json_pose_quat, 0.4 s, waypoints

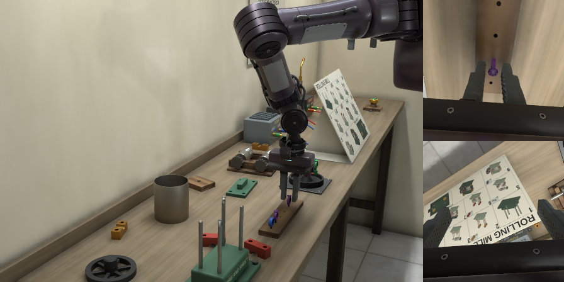R 449 -212 399, 0 0 -100, 0 100 0, 110. L 285 281 44, 0 0 -100, 89 45 0, 20. Base. Camera -541 1198 554, 75 -59 -28, -62 -79 1
{"right": {"position": [0.449, -0.212, 0.399], "rotation": [0.001, 0.000, -1.000, 0.001], "gripper": 0.110}, "left": {"position": [0.285, 0.281, 0.044], "rotation": [0.000, 0.526, 0.850, 0.001], "gripper": 0.020}, "base": [0.000, 0.000, 0.000]}

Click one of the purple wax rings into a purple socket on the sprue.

{"right": {"position": [0.448, -0.212, 0.399]}, "left": {"position": [0.286, 0.281, 0.044], "rotation": [0.000, 0.525, 0.851, 0.001], "gripper": 0.000}}
